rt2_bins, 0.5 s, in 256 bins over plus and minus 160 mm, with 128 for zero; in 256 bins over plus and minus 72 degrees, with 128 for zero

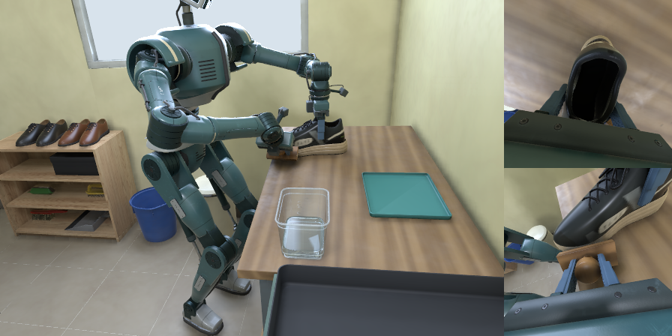R 359 -17 47, -15 73 -67, 98 18 -3, 37. L 442 123 75, -1 1 -100, 46 -89 -1, 70. Base. Camera 853 -1054 517, -46 78 -42, 87 48 -7

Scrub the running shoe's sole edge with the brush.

0 142 130 127 131 128 128 255 127 132 128 129 128 132 114 128 128 128
